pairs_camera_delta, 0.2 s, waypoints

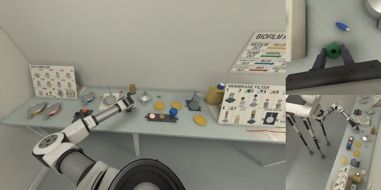R -120 113 796, -13 30 95, 97 -15 18, 40. Base. Camera 647, 0 -74 -67

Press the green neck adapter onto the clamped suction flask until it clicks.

position x=+93 y=-46 z=-43 rotation rx=-1.0 ry=+6.4 rz=+5.9 grip=-39 | base forward=-1 left=+0 turn_left=+0.0
